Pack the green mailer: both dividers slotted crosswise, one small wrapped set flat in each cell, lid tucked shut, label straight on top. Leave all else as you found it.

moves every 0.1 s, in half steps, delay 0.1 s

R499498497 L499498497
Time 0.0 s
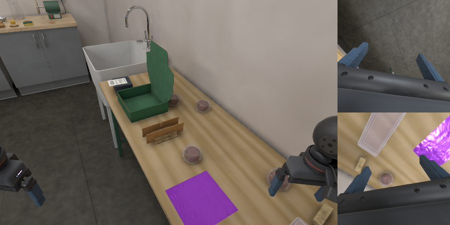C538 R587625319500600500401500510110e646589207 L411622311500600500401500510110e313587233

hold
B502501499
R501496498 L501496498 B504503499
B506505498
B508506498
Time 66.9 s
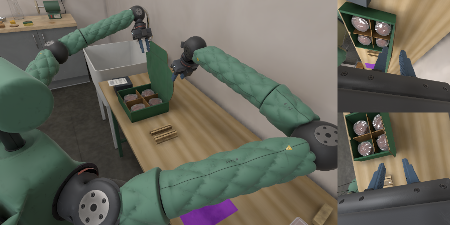C538 R513614461475585547588500548039e590586327 L468614542523589461588498548026e355598492

hold
R492500498500500500494
R471516493
R447534489
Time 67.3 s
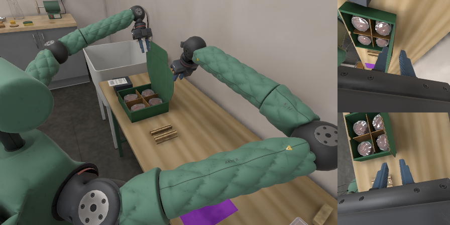C538 R512615460475585547588499548026e590586327 L468614542523589461588498548026e356598492

R427552493
R415562502e488494557
R410568513
R410568519
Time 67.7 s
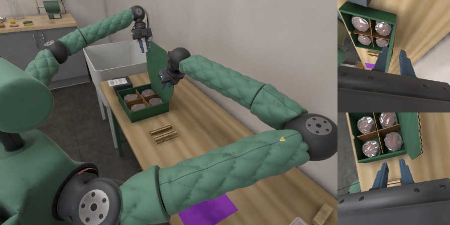C538 R497627460475585547588499548026e589585333 L468614542523589461588498548026e355598492

R411570522
R413568522e469500595
R413568522e467500596
R411568522e464506600
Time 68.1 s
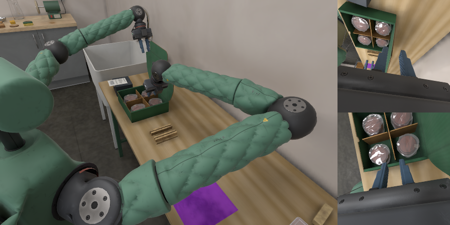C538 R479642465475585547588499548026e584584350 L468614542523589461588498548026e356598492

R418568520e463516595
R427568518e465522590
R451562514e477528566
R477554507e488530542
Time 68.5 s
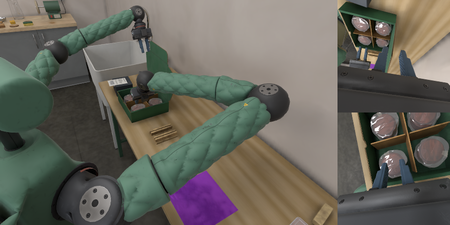C538 R462657470475585546588499548026e576584369 L468614542523589461588498548026e355598492

R494540500
R498526499
R497512501
R494508506
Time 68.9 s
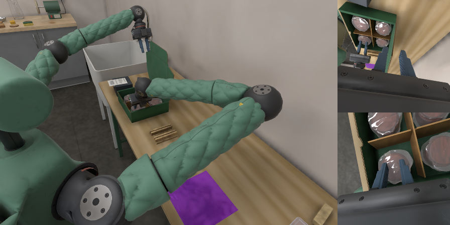C538 R461664470475585547588499548026e575588374 L468613542523589461588498548026e355598492

R492508512
R491508514
hold
hold
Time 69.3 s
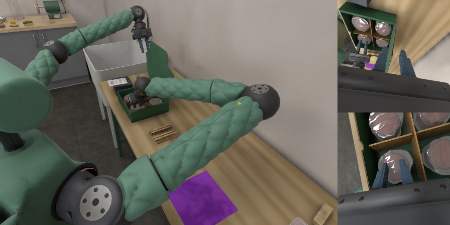C538 R460664472475585547588499548026e574588376 L468614542523589461588498548026e356598492

hold
R500482500
R505456497
R525432487501500498500e512474464
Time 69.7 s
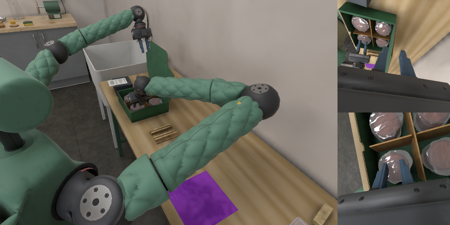C538 R460662472475585547588500548026e574588376 L468614542523589461588498548026e356598492

R548424475e523476440
R565424468e535490425
R574432467e538502422
R576436466e536506421
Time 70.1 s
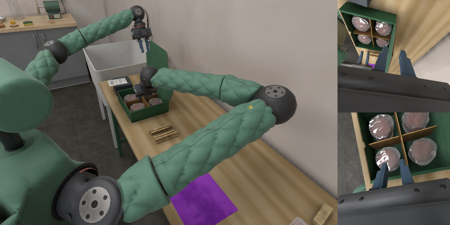C538 R470648468476585547588499548026e578583364 L468613542523589461588498548026e355598492

R574438467e530508426
R571436468e528510427
R571436468501500498500e525512430
R572436473e520512437
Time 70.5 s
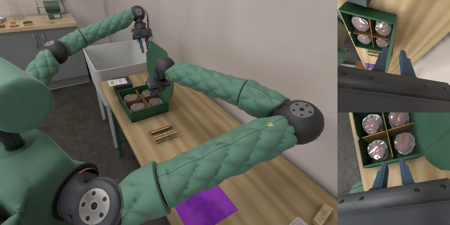C538 R487634461475585547588499548026e585583345 L468614542523589461588498548026e355598492

R574434480e516510444
R575434495
R573434509
R558446521
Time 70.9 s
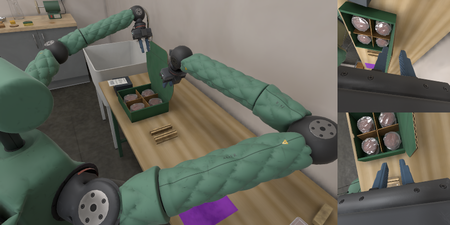C538 R503621458476585547588498548026e589585331 L468613542523589461588498548026e356598492

R544460527501500498500
R522476517
hold
hold
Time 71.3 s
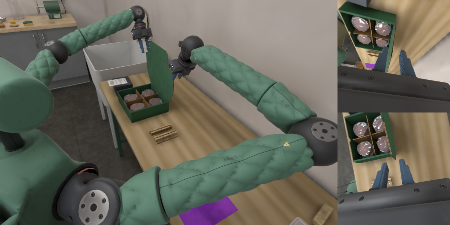C538 R511614462476585547588498548026e589585329 L468614542523589461588498548026e355598492

hold
hold
hold
R496498501
R494498500
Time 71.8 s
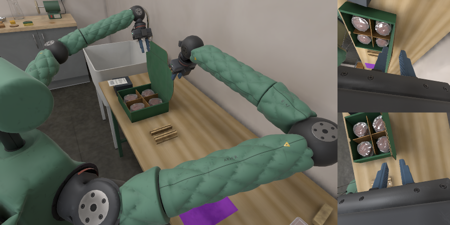C538 R511614462476585547588498548026e589585329 L468614542523589461588498548026e356598492

R494498500
hold
hold
R493514508 L495516496
R489530520e497504530 L496534494501500498500
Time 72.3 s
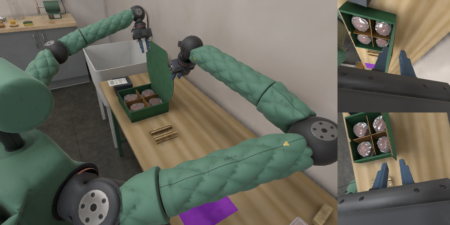C538 R511614462476585547588498548026e589585330 L468614542523589461588498548026e355598492

R485542527 L499546491
R486538525 L505544485
R487538521 L507540479
R488534517 L507534479e509524505
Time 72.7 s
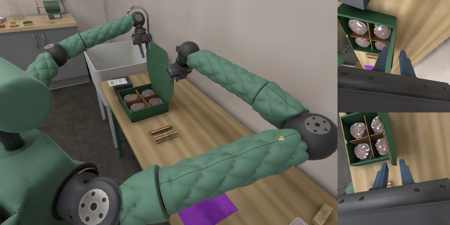C538 R508622467476585547588498548026e589585334 L469622540524589461588498548026e353603493

R491520510 L504518489e512512502
L499504496
hold
R496496499500500500493 L497496497500500500493
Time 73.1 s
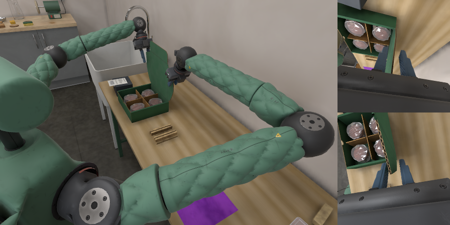C538 R507627470476585547588498548026e588587337 L470627538524589461588498548026e351605494

hold
L498498499500500500493
R498498499500500500493
L496496499500500500495
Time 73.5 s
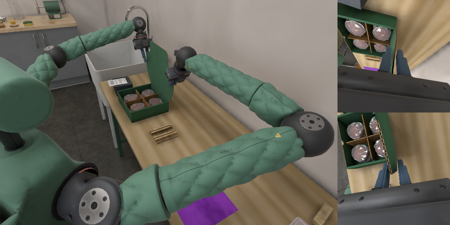C538 R507627470476585547588498548019e588587338 L470627538524589461588498548013e351605494

R497496497500500500496 L496496499
L496496499501500498497
R498496499500500500497
hold
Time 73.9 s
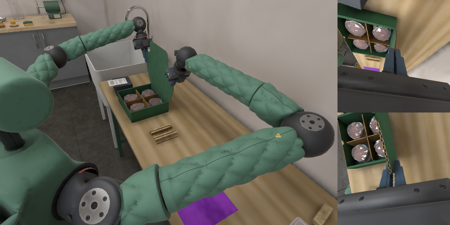C538 R507627470476585547588498548006e588587337 L470627538524589461588498548002e351605494

L499498497500500500500
hold
L499498497500500500504
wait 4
R489498496500520500500 L492498493500478500500
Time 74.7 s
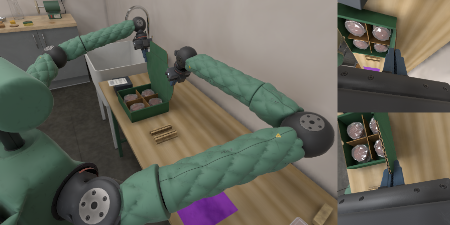C538 R507627470476585547588498548002e588587337 L470627538524589461588498548002e351605494

R479498493500542500500e484466518 L485498487500456500500
R473498493503552499500 L478498483499448497500
R472498495500554500500 L481498481499446497500e444502497
R473498498499556502500 L485498481498444499500e444494492
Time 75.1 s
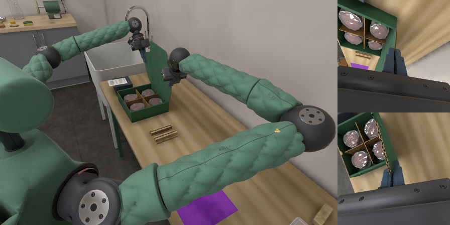C538 R505627469488584552596497526002e586581338 L467627536533589468573497568002e341606493

R475498500500556500500 L488498479498444499500e450492492
R474498502500556500500 L488498477500444500500e454492492
R473498506500556500500 L491498476500444500500e463490492
R475498507502554501500 L493498475498446499500e466484489
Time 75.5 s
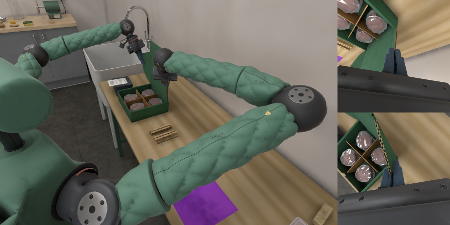C538 R500627468509584553599498486002e580571346 L465628532544588483540498591003e327603491

R476498509502554501500 L495498475498446499500
R477498512502554501500 L497498476498446499500
R479498512499554502500e442464576 L500496475500446500500
R481498515502556501500e440464575 L502496473500444500500
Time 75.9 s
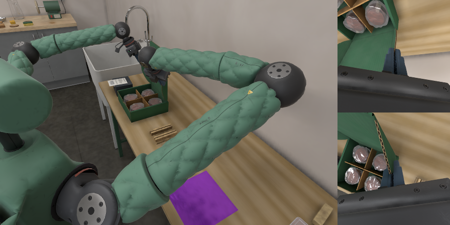C538 R496628470529584546585499448002e570562358 L464628528548588500502499600003e319599488

R481498515502554501500e441472573 L504498474498446499500
R477500512505552497500e436476574 L502500475500448494500
R474504508509548490500 L494504473504452489500
R465512497515532480500 L479512472509468478500
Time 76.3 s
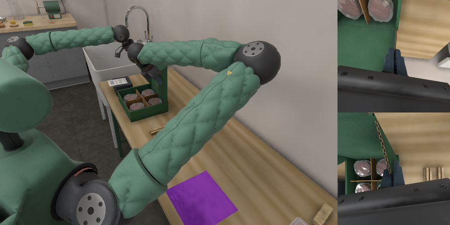C538 R492628473546583532558500419002e557553372 L464628523546587519463500593003e316592486

R460520487521514469500 L469520473516484469500
R456526480522504463500 L462526475520494464500
R461530479520502462500 L461528477520498464500
R467534479520500462500e411484566 L467532479520500462500
